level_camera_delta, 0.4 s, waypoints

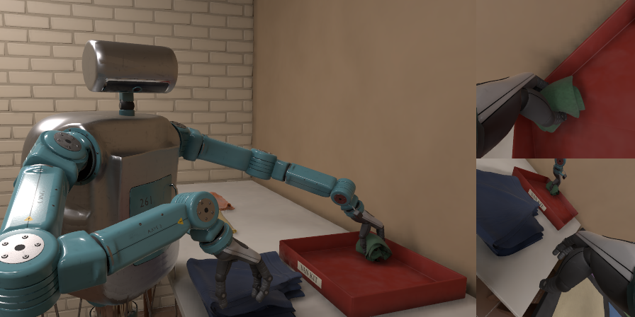R 7 387 754, 0 100 0, 88 0 47, 60, tips 15 10 124, 21 84 126, 4 84 125. L 438 477 1261, 0 100 0, -95 0 -32, 22, tips 14 -29 125, 21 -66 125, 4 -65 125. Base. Camera 520, 0 14 99, 100 -1 0

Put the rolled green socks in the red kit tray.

R500500500500500500501t500500500i500500500m500500500 L496506499500500500498t501498500i500501500m500501499 B500500500
